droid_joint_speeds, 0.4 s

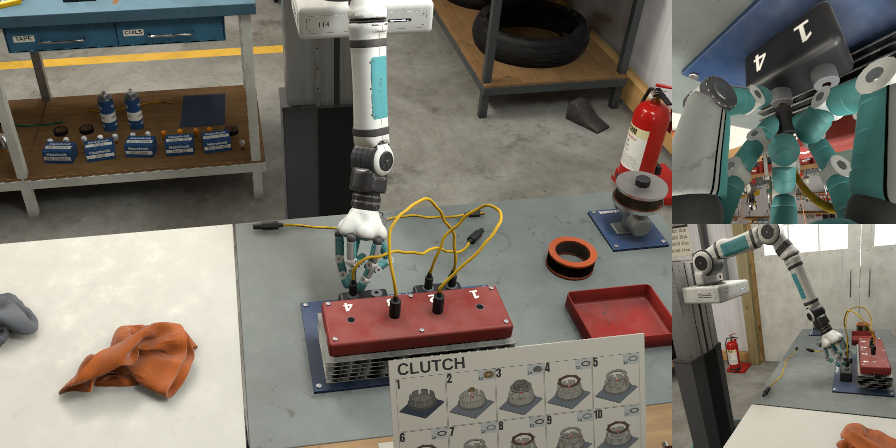R joints 1 67 91 -130 15 128, 714 -57 101, 51 -21 -83, 86 4 51, 29, tips 0 -31 147, 26 -8 108, 10 12 152, 12 -17 93, -14 -1 151. Torso joints 924. Base. Camera 1893 -261 1164, -79 11 -61, 14 99 0

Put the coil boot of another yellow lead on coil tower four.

[0.00, 0.00, 0.00, -0.01, 0.00, 0.01, 0.77, 0.000, 0.000, 0.000, 0.000, 0.000, 0.000, 0.042, 0.050, 0.020, 0.000, 0.000, 0.000, -0.057, -0.024, 0.019, 0.000, 0.000, 0.000, 0.000]
